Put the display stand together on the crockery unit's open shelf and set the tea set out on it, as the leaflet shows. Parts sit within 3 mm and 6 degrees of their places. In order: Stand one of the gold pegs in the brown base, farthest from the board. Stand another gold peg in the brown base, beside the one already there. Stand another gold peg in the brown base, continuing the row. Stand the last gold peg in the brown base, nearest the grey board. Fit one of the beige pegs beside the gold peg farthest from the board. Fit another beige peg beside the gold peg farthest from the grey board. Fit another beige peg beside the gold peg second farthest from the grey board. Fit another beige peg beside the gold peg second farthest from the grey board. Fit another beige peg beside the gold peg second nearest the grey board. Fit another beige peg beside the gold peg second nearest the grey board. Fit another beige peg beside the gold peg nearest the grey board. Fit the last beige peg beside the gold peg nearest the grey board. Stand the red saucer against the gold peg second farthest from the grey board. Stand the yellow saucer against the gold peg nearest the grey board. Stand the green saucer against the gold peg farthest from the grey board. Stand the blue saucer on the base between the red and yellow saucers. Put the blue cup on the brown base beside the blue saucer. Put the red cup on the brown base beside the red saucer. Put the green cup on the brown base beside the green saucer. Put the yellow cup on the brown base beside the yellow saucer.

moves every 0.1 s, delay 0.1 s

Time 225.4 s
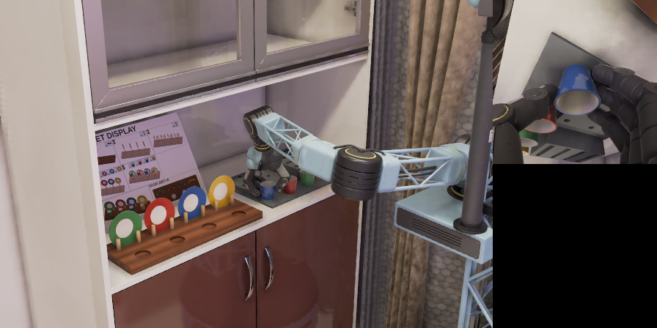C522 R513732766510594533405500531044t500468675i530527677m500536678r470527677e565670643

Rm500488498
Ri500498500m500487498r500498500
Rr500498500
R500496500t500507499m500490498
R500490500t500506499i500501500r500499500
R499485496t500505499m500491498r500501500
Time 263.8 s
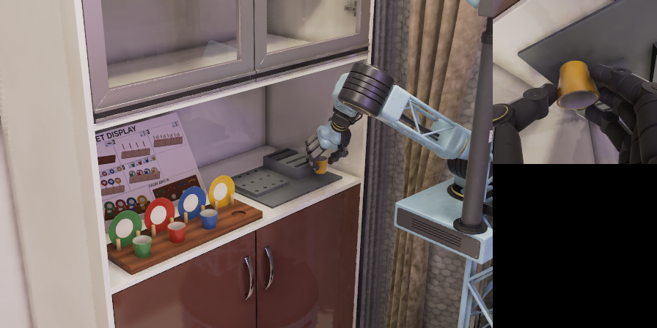C522 R559723804478586547403488477048t500467675i530526677m500539678r470526677e574623664

R472484474500512497500e505531456
R468487472500513497500e501540457
R466490470500514498500e499546462
R463494468500515498500e497550467
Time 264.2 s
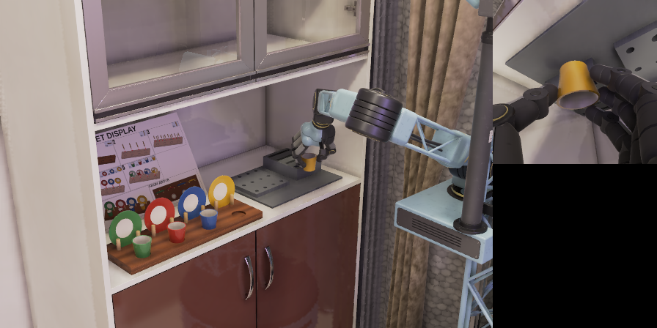C522 R546717793490586550400491496048t500467675i530526677m500539678r470526677e575639646

R459497465500516498500e496551473
R456500464500516498500e495548480
R457502463500516498500e495543486
R458501462500515499500e495535492
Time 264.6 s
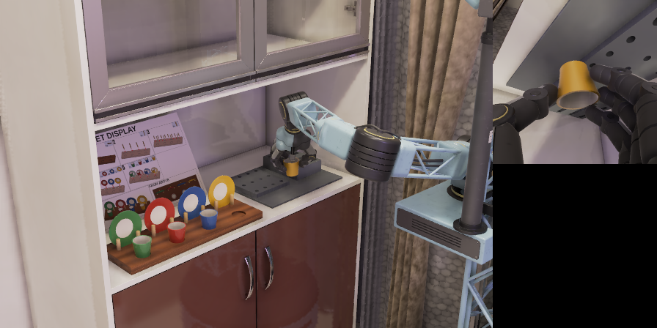C522 R529717777506586551402495519048t500467675i530526677m500539678r470526677e573660637

R459500460499514500500e497527494
R460498459499513501500e497521497
R462497458500512501500e498515498
R463498457500512502500e498512499
